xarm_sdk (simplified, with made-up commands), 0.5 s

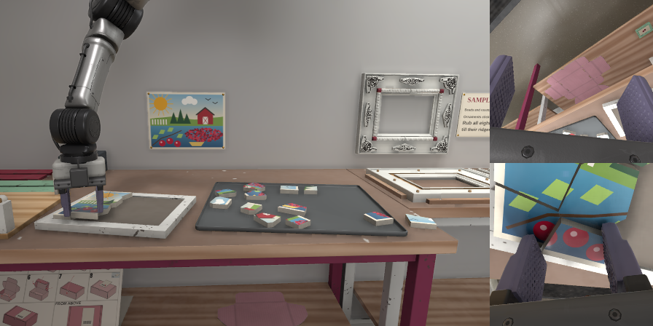R 306 -412 44, 0 0 -100, -93 37 0, 52. L 525 -64 276, 0 0 -100, 0 -100 0, 94. Base. Camera 530 309 292, -68 -70 -21, -71 70 1
right.set_servo_cartesian([305.6, -411.6, 43.6, 180.0, 0.1, -111.8])
right.set_gripper_position(472)
left.set_servo_cartesian([525.0, -63.8, 275.7, -180.0, 0.0, 0.0])
left.set_gripper_position(850)
base.move(0.0, 0.0, 0.0)

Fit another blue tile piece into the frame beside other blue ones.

right.set_servo_cartesian([305.5, -412.7, 40.4, 180.0, 0.1, -111.3])
right.set_gripper_position(517)
base.move(0.1, 0.0, 0.0)
